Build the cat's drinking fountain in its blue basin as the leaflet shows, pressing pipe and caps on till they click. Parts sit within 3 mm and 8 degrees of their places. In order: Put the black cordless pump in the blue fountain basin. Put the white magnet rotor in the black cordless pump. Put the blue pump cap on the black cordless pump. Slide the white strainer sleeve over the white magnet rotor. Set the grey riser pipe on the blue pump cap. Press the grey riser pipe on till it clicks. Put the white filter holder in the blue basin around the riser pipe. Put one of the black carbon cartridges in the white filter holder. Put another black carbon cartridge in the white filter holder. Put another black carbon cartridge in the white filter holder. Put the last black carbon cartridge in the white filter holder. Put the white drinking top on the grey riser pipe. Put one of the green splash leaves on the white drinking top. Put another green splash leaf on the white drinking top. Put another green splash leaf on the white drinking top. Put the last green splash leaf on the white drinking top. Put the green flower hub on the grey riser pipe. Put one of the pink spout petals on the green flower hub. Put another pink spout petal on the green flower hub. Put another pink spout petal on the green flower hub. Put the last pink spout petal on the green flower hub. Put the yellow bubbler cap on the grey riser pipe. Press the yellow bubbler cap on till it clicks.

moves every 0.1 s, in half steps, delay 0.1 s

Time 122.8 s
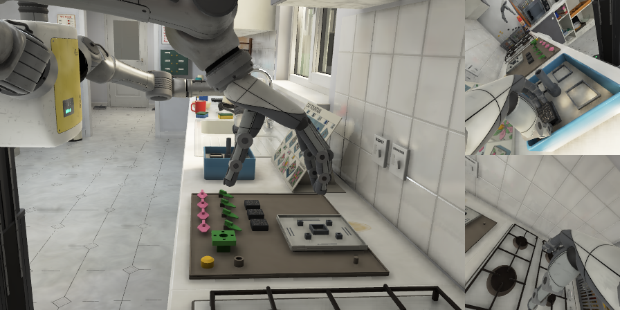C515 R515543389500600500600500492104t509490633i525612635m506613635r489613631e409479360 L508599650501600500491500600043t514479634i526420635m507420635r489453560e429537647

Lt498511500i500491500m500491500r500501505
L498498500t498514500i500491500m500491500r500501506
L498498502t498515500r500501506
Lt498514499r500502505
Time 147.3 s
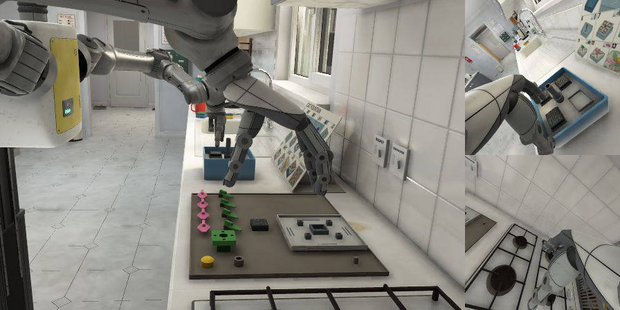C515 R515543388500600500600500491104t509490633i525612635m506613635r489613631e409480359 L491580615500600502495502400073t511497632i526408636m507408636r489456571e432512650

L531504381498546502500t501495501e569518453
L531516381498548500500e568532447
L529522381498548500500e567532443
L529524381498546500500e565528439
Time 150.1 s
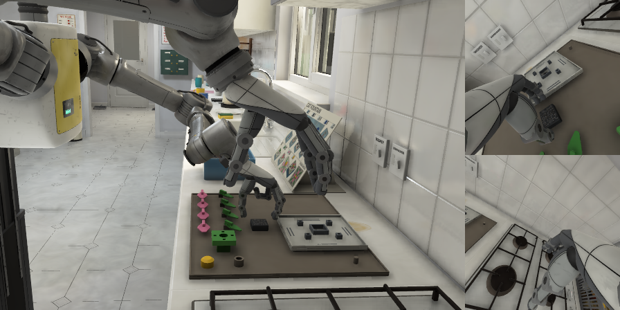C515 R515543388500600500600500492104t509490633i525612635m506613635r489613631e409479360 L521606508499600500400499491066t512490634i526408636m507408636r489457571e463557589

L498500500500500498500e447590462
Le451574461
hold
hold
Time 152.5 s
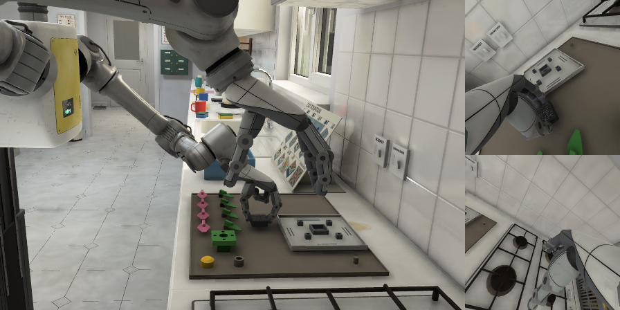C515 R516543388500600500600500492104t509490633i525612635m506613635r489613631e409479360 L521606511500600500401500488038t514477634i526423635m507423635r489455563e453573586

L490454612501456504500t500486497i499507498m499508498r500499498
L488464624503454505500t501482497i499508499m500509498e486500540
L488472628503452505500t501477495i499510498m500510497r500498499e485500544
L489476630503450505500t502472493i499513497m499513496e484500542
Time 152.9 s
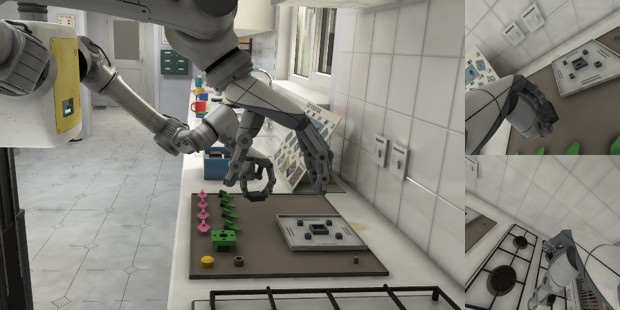C515 R515543388500600500600500492104t509490633i525612635m506613635r489613631e409479360 L519597535498600500410498457039t514478634i526423635m507423635r489454560e449574595

L490478628503450505500t502473493e507452580
L489478630503452505500t502475494e525394621
L488478636501450506500t501476494i498512497m500512496e520374624
L488476636499450506500t501477494m500511496e505386604
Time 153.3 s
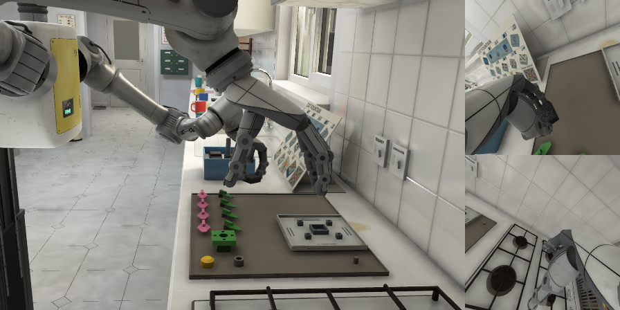C515 R515543388500600500600500492104t509490633i525612635m506613635r489613631e409479360 L517593562495600500430497428038t514478634i526423635m506423635r489453560e450558617

L487476633499450506500t501478495i499511498e492406584
L487476631499452506500t501478495e481422572
L487478631499452506500t501477495e480414566
L489480632499450506500t501478495e479400564
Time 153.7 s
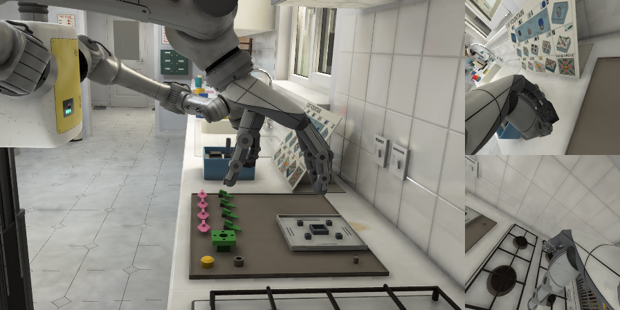C515 R515543388500600500600500492104t509490633i525612635m506613635r489613631e409480360 L514589589492600497460494408038t514478634i526423636m507423635r489453560e446539634

L489486634499450504500t501479495i498510498m499510497e480392554
L487494631499452504500t501480495e478404543
L487512619497456504500t501480496e478446529
L489532602498464502500t501479495e479492517
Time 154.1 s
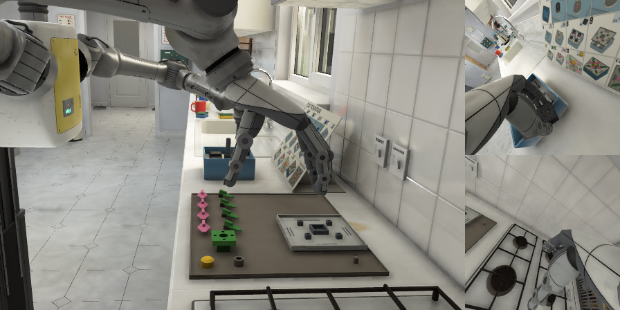C515 R515543388500600500600500491104t509490633i525612635m506613635r489613631e409479359 L512587617491599493495492400039t514478634i525423636m506423635r489453560e441521644

L493544564500480502500t501478495e489518505
L496542528500492500500t501477495e501520496
L497526506t501477495
Lt501477495
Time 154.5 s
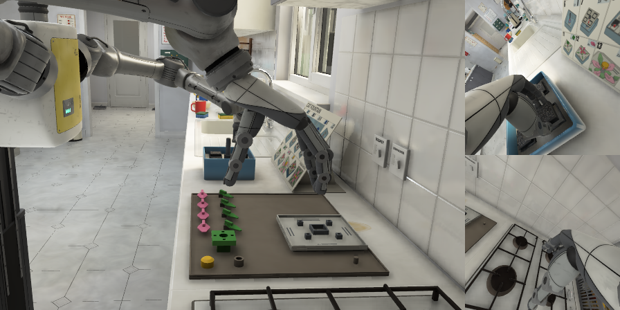C515 R515543389500600500600500491104t509490633i525612635m506613635r489613631e409479360 L511596628491599490509491401039t514478634i525423636m506423635r489453560e439523645

Lt501478495
Lt500479495
Lt500479495m500510497
Lt500479495
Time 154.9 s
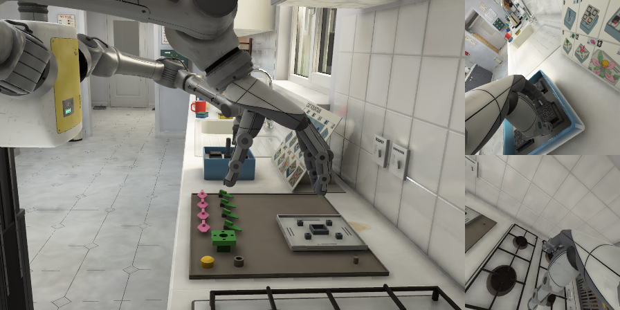C515 R515543388500600500600500492104t509490633i525612635m506613635r489613631e409479360 L511596628492599491509491401039t514478634i525423636m506423635r489453560e439524645

L498498500502500500500t500479495
L495498495504500499500t500479495
L495502493t500479495
L496508497t500479495
L498510500t500479495
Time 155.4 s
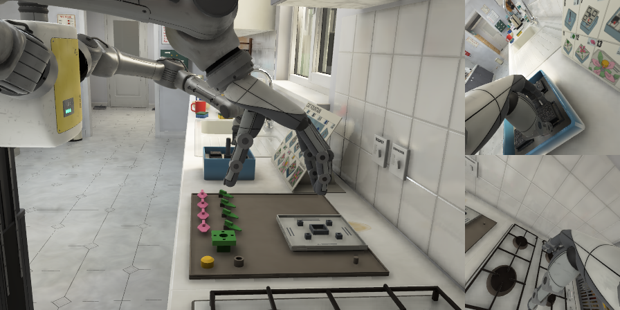C515 R515543388500600500600500492104t509490633i525612635m506613635r489613631e409479360 L510597627492599492509493401039t514478634i525423636m507423635r489453560e439524644

L498508502t500479495
L499504504t500479495
L503502508t500479495
L503500507503500496500t500479495
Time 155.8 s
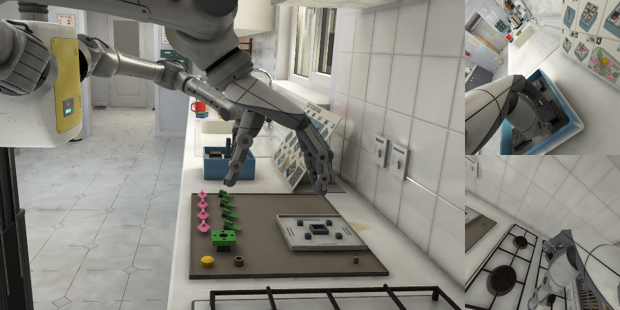C515 R515543388500600500600500492104t509490633i525612635m506613635r489613631e409479360 L511598627492599492509493401039t514478634i525423636m507423635r489453560e439525644

L499502504509500493500t500479495
L496504497512500490500t500479495
L493504495514500488500t500479495
L493504495509500491500t500479495
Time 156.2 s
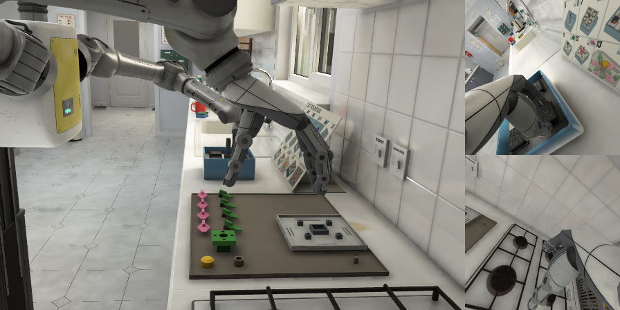C515 R515543388500600500600500492104t509490633i525612635m506613635r489613631e409479359 L511599628497600499509499400039t514478634i525423636m506423635r489453560e439527644

L494502497505500497500t499479495
Lt499479495
Lt499478495
Lt499479495
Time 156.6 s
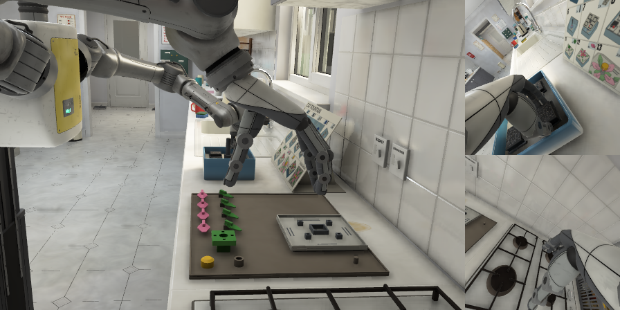C515 R515543388500600500600500492104t509490633i525612635m506613635r489613631e409479360 L510599627500600502509502400039t514478634i526423636m507423635r489453560e439527644

Lt499489498i500505499m500505498
Lt500501500i500501500m500501500
Li500499500m500499500
Lt500501500
Lt500501500i500499500m500499500
Lt500502500
Lt499506500i500495500m500495500
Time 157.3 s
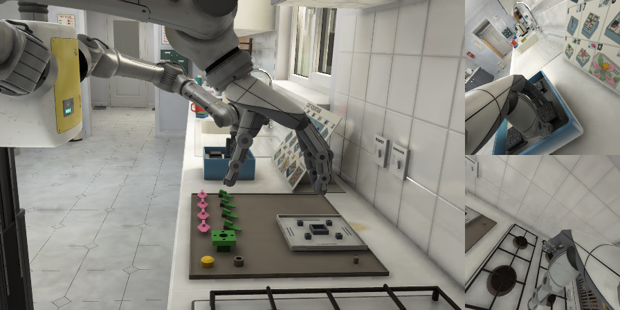C515 R515543389500600500600500492104t509490633i525612635m506613635r489613631e409479360 L510599627500600502509502400042t514479634i526421636m507421636r489453560e439527644

Lt498510499i499490499m500490499r500502505
Lt498515499i500489499m500489499
Lt497516500i500493500m500493500r500501506
Lt497517499i500498500m500498500r500501506
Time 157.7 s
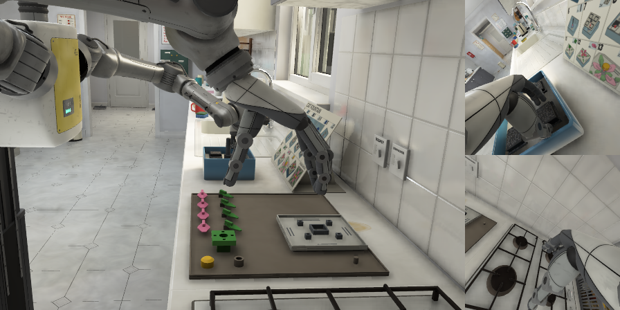C515 R515543389500600500600500492104t509490633i525612635m506613635r489613631e409479360 L510599628500600502509502400055t513482633i525410635m507410635r489455565e438527644

Lt497517499r500501505
Lt497517499r500501503
Lt497518499r500501502
Lt497519499
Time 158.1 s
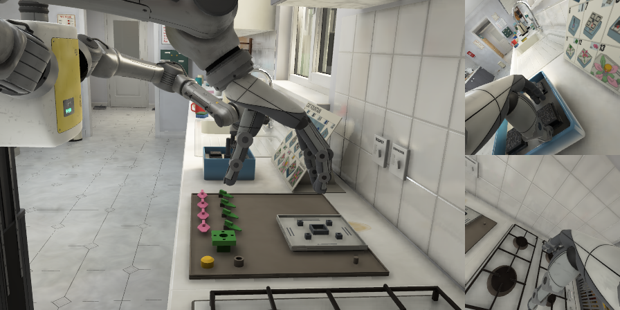C515 R515542389500600500600500492104t509490633i525612635m506613635r489613631e409479360 L510599629500600502509502400059t513485634i525409635m507409635r489456570e438527644

Lt497520498
L498498488t497520498
Lt497519497
Lt497519497
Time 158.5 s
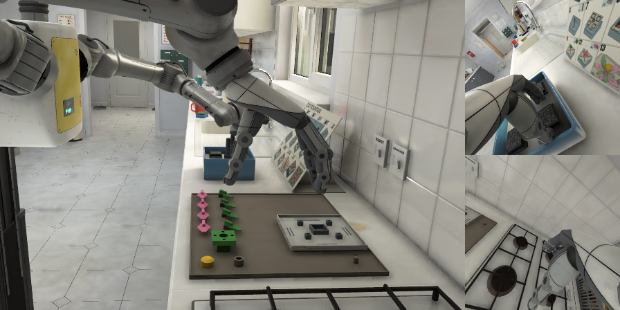C515 R515542389500600500600500492104t509490633i525612635m506613635r489613631e409479360 L510599629500600502509502400063t512489634i525409635m507409635r489457571e438527645

L500498488
L500484486t498516497
L500460484t498513497
L509448463500510498500t498511497
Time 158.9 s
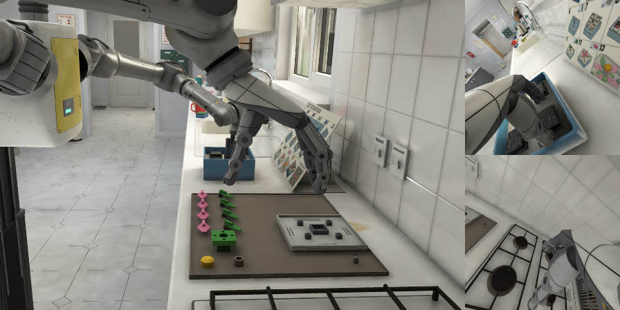C515 R515542389500600500600500491104t509490633i525612635m506613635r489613631e409479359 L510597628500600502509502400066t512492633i525409635m507409635r489457571e438525645

L524450429500524500500t499509498e533484479
L535466400500534500500t500499501e550494463
L541482387500540500500t501490503e558502452
L544496381500542500500t502489502e558508446
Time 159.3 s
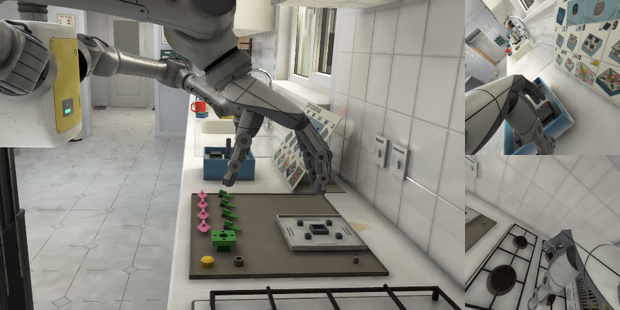C515 R515543388500600500600500491104t509490633i525612635m506613635r489613631e409479359 L516589611500600502490502401073t511499632i525409635m507409635r489457571e447523638

L544504381498542500500t501492501e557512442
L541508383498542500500e553514439
L541508383498544500500e552514435
L541508383498544500500e548512434
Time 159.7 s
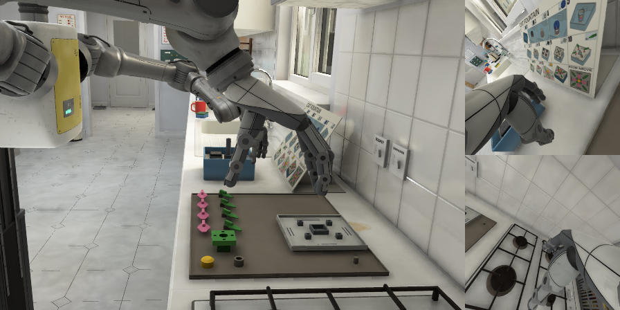C515 R516543388500600500600500492104t509490633i525612635m506613635r489613631e409479360 L526590586500600502460501408064t512489634i525409635m507409635r489457571e458526626

L544508381498544498500e547510430
L544508381498544498500e543508429
L544510381498544500500e541506425
L543508383498542500500e538506423
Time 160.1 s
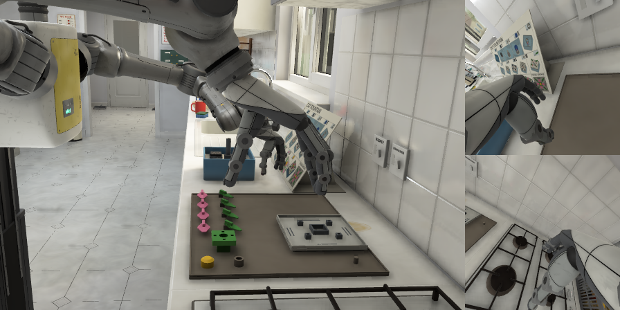C515 R515543388500600500600500491104t509490633i525612635m506613635r489613631e409479360 L536592560500600501432501426064t512489634i525409635m507409635r489457571e468527610

L543508383498542498500e534506420
L543508383498544498500e530506417
L541510383498544498500e526506415
L543510383496544497500e523504412
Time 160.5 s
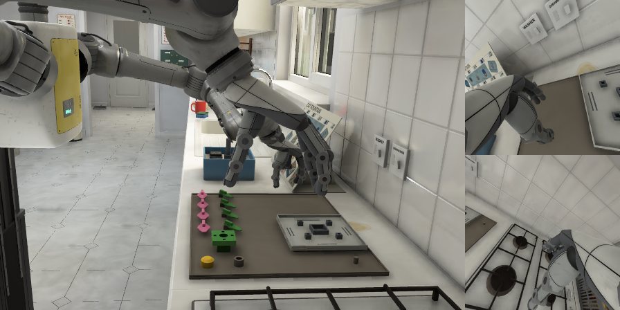C515 R515543388500600500600500491104t509490633i525612635m506613635r489613631e409479360 L546594534499600502413500451063t512489634i525409635m507409635r489457571e475528592

L543512383496542497500e517506410
L542514389498542498500e514510403
L540520395498540498500e506516404
L530526417496530497500e500520417
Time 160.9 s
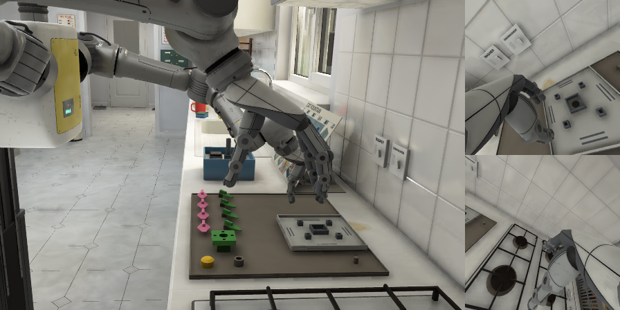C515 R515543388500600500600500491104t509490633i525612635m506613635r489613631e409479360 L555598509499600502402499481063t512489634i525409635m507409635r489457571e478529572

L517532452496516497500
L507526481
L501514496
L499502504
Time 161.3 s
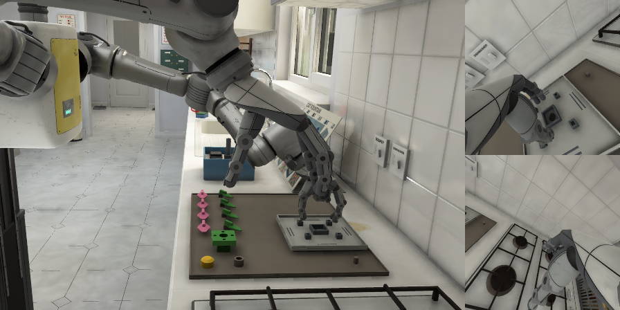C515 R515543388500600500600500492104t509490633i525612635m506613635r489613631e409479360 L559604499499600501400499491063t512489634i525409635m507409635r489457571e477532564

hold
hold
hold
hold
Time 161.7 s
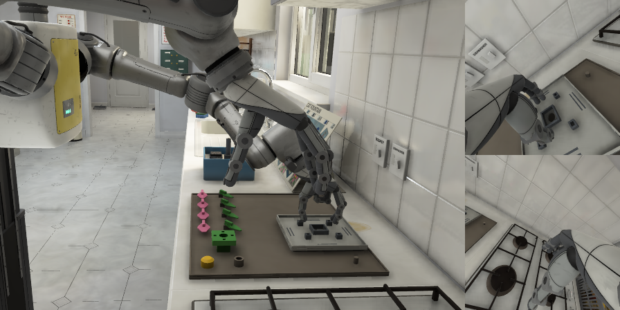C515 R515543388500600500600500492104t509490633i525612635m506613635r489613631e409479360 L559604499500600500400500491063t512489634i525409635m507409635r489457571e477532564

L497498506
hold
hold
hold
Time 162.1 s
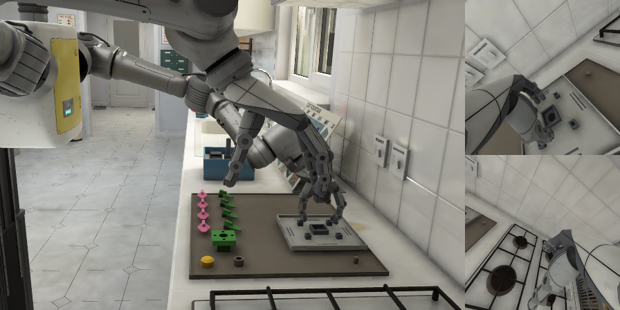C515 R515543388500600500600500492104t509490633i525612635m506613635r489613631e409479360 L559604500500600500400500491063t512489634i525409635m507409635r489457571e477533565

hold
L498506502t501496500i500504500m500503500
L498516502t501493500i500507500m500507500
L498522502t502490500i500510500m500510500
L496520501t502490500i500510500m500510500
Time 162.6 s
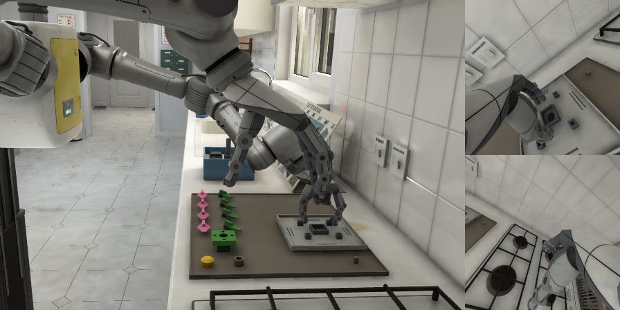C515 R515543388500600500600500492104t509490633i525612635m506613635r489613631e409479360 L559607499500600500400500491053t513484634i525415635m507414635r489457571e476534564

L495514503t502490500i500506500
L498508502500500500500t500493499i500504499m500504499r500500499
L498504502t501481495i499510498m500509497r500500497
Lt503467489i498517496m499516494
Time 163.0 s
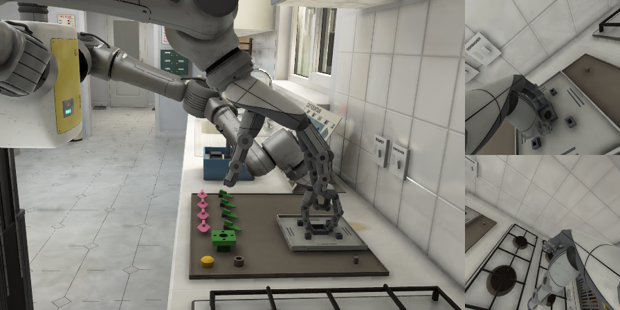C515 R515543388500600500600500492104t509490633i525612635m506613635r489613631e409479360 L559610499500600500400500491037t514476634i525422635m507422635r489457571e476536563

Lt503464487i498518495m499517494r500500497
Lt504463487i498520495m499519494r500500497
Lt504463487r500500497
Lt503463486r500500497
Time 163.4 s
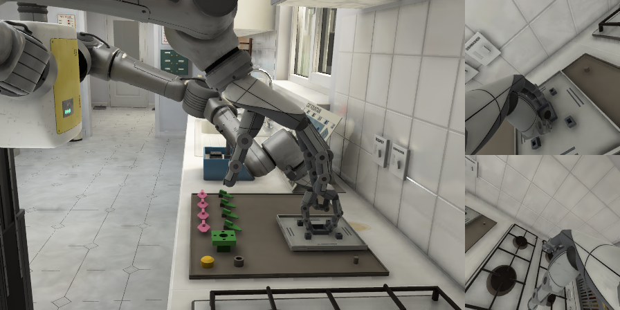C515 R515543388500600500600500492104t509490633i525612635m506613635r489613631e409479360 L559610499500600500400500491035t515474633i525423635m506423635r489457567e476536563

L495496503t503465487i499518495m500517494r500499497
L495476507t503468489i499516496m500515495r500499497
L492452515t502471491i499516496m500515495r500499497
L480430544498500500500t502473492i498514497m499513496r500499498e513456563
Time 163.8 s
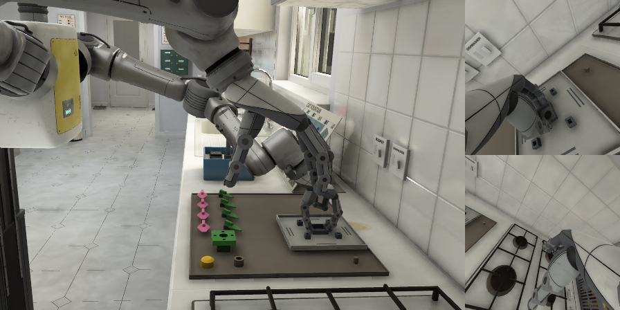C515 R516543388500600500600500492104t509490633i525612635m506613635r489613631e409479360 L559607500500600500400500491035t515474634i526424635m507423635r489456563e477534566

L465424574498500502500t501475493i498513497m499512496e508450596
L455432603497500504500t501477494i499511498m499511497r500498499e494454622
L449446614t501479494i499510498m500510497e482462627
L448458622497500506500t501479495m500509497e472472623
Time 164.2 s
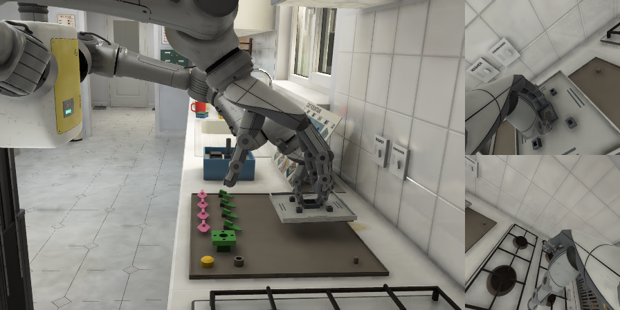C515 R515543388500600500600500492104t509490633i525612635m506613635r489613631e409479360 L552593516500600499400500491035t514475634i525424635m507424635r489454561e476524592

L448464620497502506500t501480495e463472618
L446470622t501478494m499510497e453474614
L444472623497500504500t501478494e443470613
L446470623497500506500t501477493i499511497e438468604
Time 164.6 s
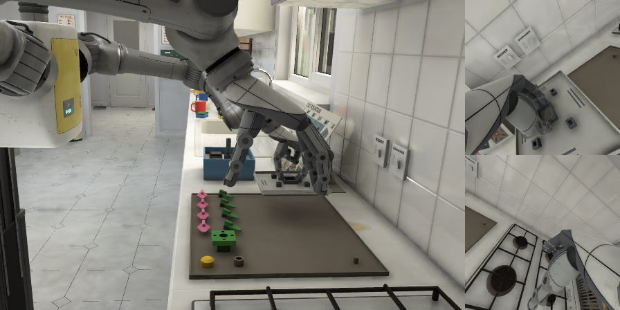C515 R516543388500600500600500492104t509490633i525612635m506613635r489613631e409479359 L541586541498600497400498492035t514475634i525424635m507423635r489453560e465518618

L446470623497500506500t501475493i499512497m500511496e429466601
L446472623t501474492m500512496e424466592
L446472623497502504500t502473492i499513497e414460589
L446472623497502506500t501473492e414454580
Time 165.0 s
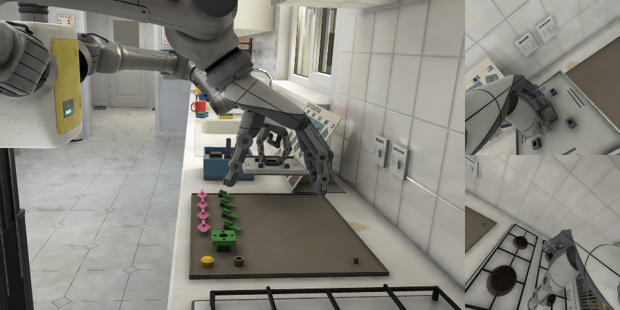C515 R515542388500600500600500492104t509490633i525612635m506613635r489613631e409479360 L530580567496600495400496492035t514475634i525424635m507424635r489453560e448511639

L446472623t501473492e409456570
L446470623497500504500t501474492e404454563
L446470623t501474492i499512497e403454553
L446470623497500504500t501475493m499511496e403452544
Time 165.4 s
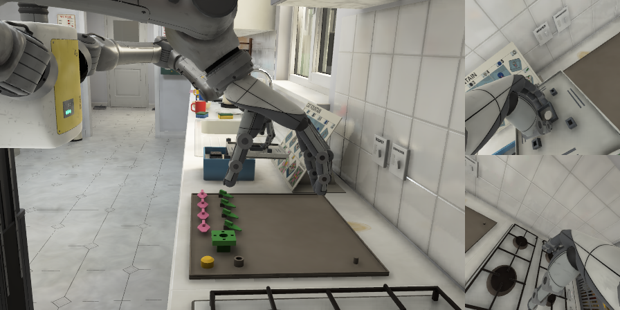C515 R515542388500600500600500492104t509490633i525612635m506613635r489613631e409479360 L519575593494600494400494493035t514475634i526424635m507424635r489453560e427501653

L446474623495500503500t501476493e402456536
L448474624t501476493i498511497e407456527
L446482622497500504500t501476493
L449492614t501476493m500510497
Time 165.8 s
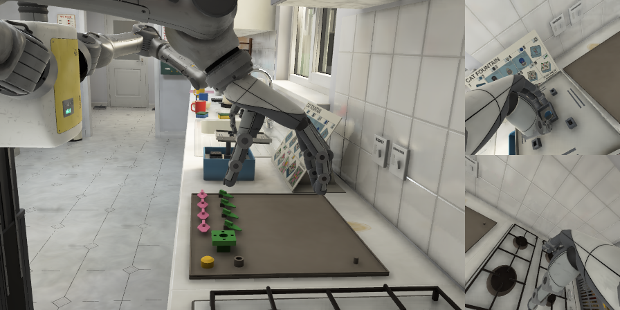C515 R515543389500600500600500492104t509490633i525612635m506613635r489613631e409479359 L507570618492599491401492493035t514475634i525424635m507424635r489453560e406492659

L455506603498500502500t501475493m500511497
L470524570t501474492i499512497
L483534536t501474492
L492526511502500502500t501475492
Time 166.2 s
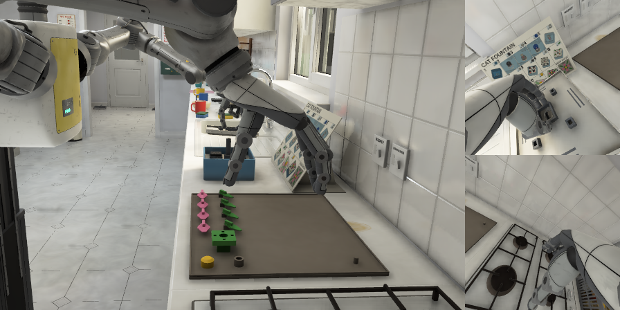C515 R515542389500600500600500491104t509490633i525612635m506613635r489613631e409479359 L499573637491599490401491494035t514475634i525424635m507423635r489453560e398490661

Lt501475493
Lt501476493
Lt501476493
Lt501476493
